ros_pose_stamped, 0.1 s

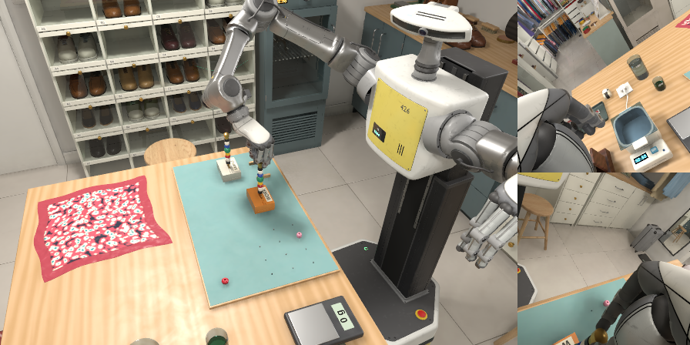R 528 -77 171, -1 -1 -100, -47 88 -1, 5, tips 16 35 134, 17 64 135, 7 49 68, -11 47 60. L 398 546 416, 0 0 -100, -100 0 0, 104, tips 9 10 133, 25 -112 135, 6 -113 135, -11 -113 131. Base. Camera 911 792 888, -31 -72 -62, -92 40 -1
right_pose: {position: {x: 0.5280, y: -0.0773, z: 0.1713}, orientation: {x: 0.243, y: -0.970, z: 0.005, w: 0.005}}
right_gripper: {position: 0.0048}
right_thumb: {thumb_x: 0.0161, thumb_y: 0.0353, thumb_z: 0.1338}
right_index: {index_x: 0.0170, index_y: 0.0641, index_z: 0.1350}
right_middle: {middle_x: 0.0073, middle_y: 0.0485, middle_z: 0.0676}
right_ring: {ring_x: -0.0108, ring_y: 0.0471, ring_z: 0.0601}
left_pose: {position: {x: 0.3982, y: 0.5455, z: 0.4158}, orientation: {x: 0.707, y: -0.707, z: 0.000, w: 0.002}}
left_gripper: {position: 0.1037}
left_thumb: {thumb_x: 0.0088, thumb_y: 0.0099, thumb_z: 0.1331}
left_index: {index_x: 0.0249, index_y: -0.1125, index_z: 0.1348}
left_middle: {middle_x: 0.0065, middle_y: -0.1126, middle_z: 0.1353}
left_ring: {ring_x: -0.0114, ring_y: -0.1133, ring_z: 0.1313}
base: {forward: 0.0000, left: 0.0000, turn_left: 0.000}

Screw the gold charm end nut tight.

right_pose: {position: {x: 0.5286, y: -0.0770, z: 0.1716}, orientation: {x: 0.001, y: -1.000, z: 0.000, w: 0.004}}
right_gripper: {position: 0.0000}
right_thumb: {thumb_x: 0.0171, thumb_y: 0.0504, thumb_z: 0.1288}
right_index: {index_x: 0.0190, index_y: 0.0508, index_z: 0.1308}
right_middle: {middle_x: 0.0073, middle_y: 0.0483, middle_z: 0.0682}
right_ring: {ring_x: -0.0108, ring_y: 0.0472, ring_z: 0.0601}
left_pose: {position: {x: 0.3981, y: 0.5459, z: 0.4158}, orientation: {x: 0.707, y: -0.707, z: -0.001, w: 0.001}}
base: {forward: 0.0000, left: 0.0001, turn_left: 0.000}
